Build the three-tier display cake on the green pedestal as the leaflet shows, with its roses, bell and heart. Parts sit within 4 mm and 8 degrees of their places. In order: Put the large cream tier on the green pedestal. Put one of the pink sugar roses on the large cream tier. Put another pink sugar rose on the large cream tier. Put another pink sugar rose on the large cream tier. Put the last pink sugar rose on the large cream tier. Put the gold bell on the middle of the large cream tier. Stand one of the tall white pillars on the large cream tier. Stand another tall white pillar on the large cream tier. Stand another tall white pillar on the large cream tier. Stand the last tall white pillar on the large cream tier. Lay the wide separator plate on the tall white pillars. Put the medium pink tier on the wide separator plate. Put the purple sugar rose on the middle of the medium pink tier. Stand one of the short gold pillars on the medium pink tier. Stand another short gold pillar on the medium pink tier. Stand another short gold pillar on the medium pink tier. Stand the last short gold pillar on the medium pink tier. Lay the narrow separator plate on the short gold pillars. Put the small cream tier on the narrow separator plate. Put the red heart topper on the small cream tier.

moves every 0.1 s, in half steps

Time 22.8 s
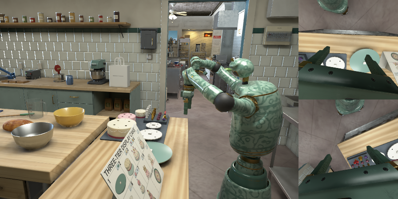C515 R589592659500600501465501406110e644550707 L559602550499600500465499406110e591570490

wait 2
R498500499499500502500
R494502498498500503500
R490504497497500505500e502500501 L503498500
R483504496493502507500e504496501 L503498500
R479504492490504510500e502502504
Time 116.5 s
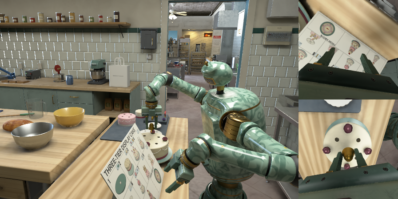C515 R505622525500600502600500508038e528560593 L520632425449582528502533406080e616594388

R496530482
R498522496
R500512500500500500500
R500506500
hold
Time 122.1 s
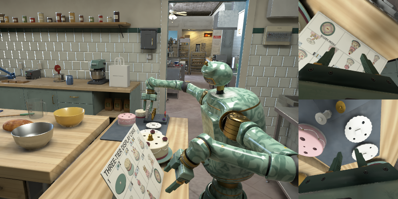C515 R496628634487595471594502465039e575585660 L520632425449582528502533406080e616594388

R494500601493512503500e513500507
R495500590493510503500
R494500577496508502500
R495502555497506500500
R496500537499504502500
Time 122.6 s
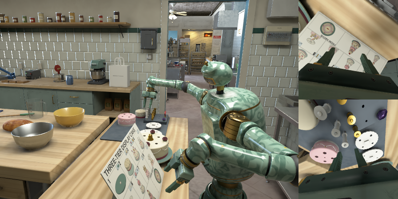C515 R495629655484593467591501458039e576585660 L520632425449582528502533406080e616595388

R498498520
R499498512500502500500
R499500504
hold
hold
R500498500
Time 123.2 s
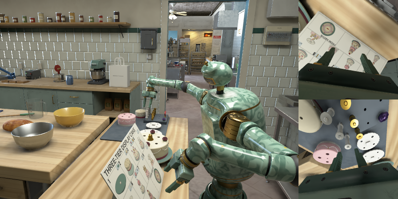C515 R495629657483593467591501458039e575585660 L520632425449582528502533406080e616594388

hold
hold
hold
R502514497
R501528496
R500534497500500497500
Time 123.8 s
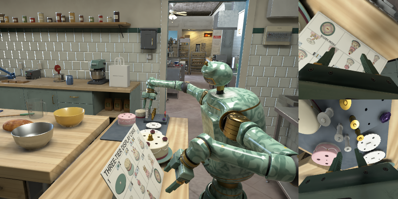C515 R495633656484593467591501458039e576586660 L520632425449582528502533406080e616594388

R500530500
R500522500500500500500
R502516501
R503512500
R500508500
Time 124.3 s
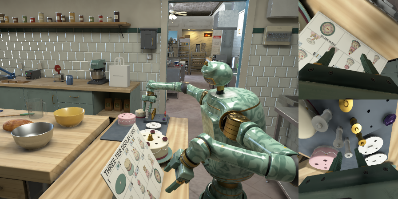C515 R495638656484593466591500458039e575588660 L520632425449582528502533406080e616594388

hold
hold
R503500500500500500461
hold
hold
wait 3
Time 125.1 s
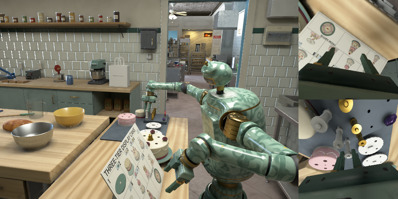C515 R495639656484593466591500458022e575588660 L520632425449582528502533406080e616594388

R500490500
R500478500
R500466500
R501458496
R500466468
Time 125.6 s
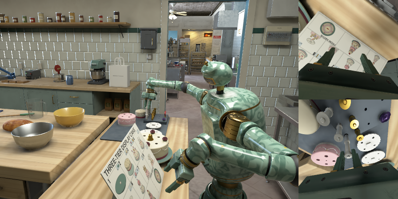C515 R495631655484593466590500457022e575586660 L520632425449582528502533406080e616594388

R498476437
R498480413e503492502
R498478400e500486500
R497476394
R498474393
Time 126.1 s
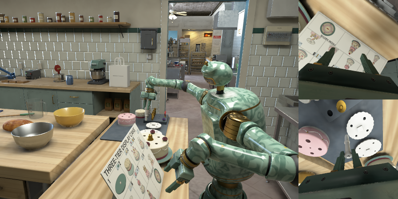C515 R494625631484593467590501457022e575584660 L520632425449582528502533406080e616594388

R498476393
R497476390
R498476393
R498474393e463474479
R498474393e461468475
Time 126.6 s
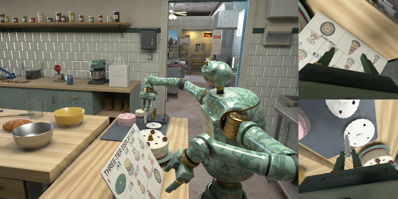C515 R493619601484593467590501457022e567579656 L520632425449582528502533406080e616594388

R498476393e457470471
R498478393497500500500e451472465
R497474394e452468461
R497474394e451466455
R498474393e448464446
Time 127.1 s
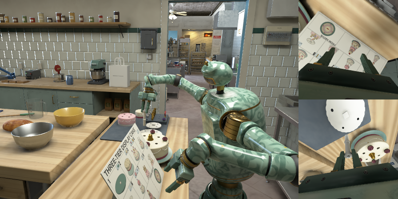C515 R493613572484593466590500457022e554570645 L520632425449582528502533406080e616594388

R498476393
R497476394
R497474394
R498474393
R497474394
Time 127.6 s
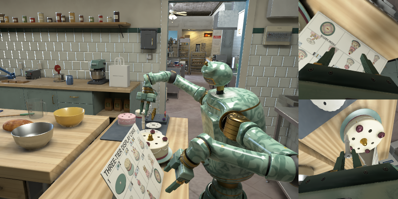C515 R492607543484593466590500457022e540561627 L520632425449582528502533406080e616595388

R497476394499500502500e467468415
R497478394e472470411
R497482397e477478412
R498500410
R497518429
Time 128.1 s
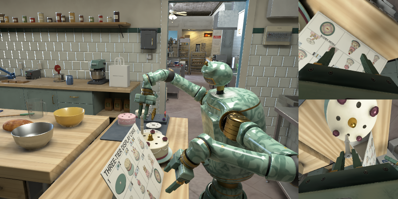C515 R492604516484593467590501457022e533555603 L520632425449582528502533406080e616594388

R497526459
R499526484
R500522497
R500514500
hold
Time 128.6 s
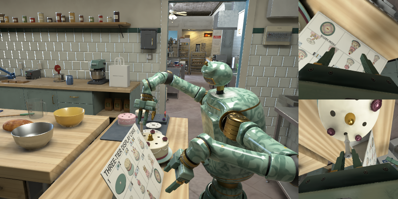C515 R492610512483592466590501457022e530558599 L520632425449582528502533406080e616595388

hold
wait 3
R499508502502500501500
R498516503503500500500
R499518502
R500514500
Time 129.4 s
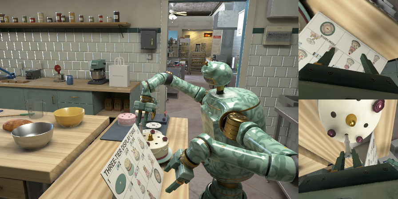C515 R491613513483593467590501457022e529559598 L520632425449582528502533406080e616595388

R502510501
R502508501
hold
hold
hold
